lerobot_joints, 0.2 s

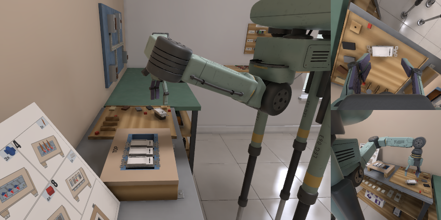R joints -12 109 79 114 68 92 -123, 509 -316 107, 0 1 -100, -32 95 1, 79. Torso joints 591. Base. Camera 700 553 405, -23 -90 -37, -97 23 2
{"j1.pos": -12.3, "j2.pos": 108.8, "j3.pos": 79.4, "j4.pos": 114.4, "j5.pos": 68.5, "j6.pos": 92.2, "j7.pos": -122.9, "grip.pos": 66, "t1.pos": 590.6, "forward.pos": 0.0, "left.pos": 0.0, "turn_left.pos": 0.0}

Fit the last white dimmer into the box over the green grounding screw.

{"j1.pos": -10.4, "j2.pos": 107.6, "j3.pos": 81.5, "j4.pos": 114.3, "j5.pos": 70.4, "j6.pos": 90.2, "j7.pos": -122.6, "grip.pos": 66, "t1.pos": 590.6, "forward.pos": 0.0, "left.pos": 0.1, "turn_left.pos": 0.0}
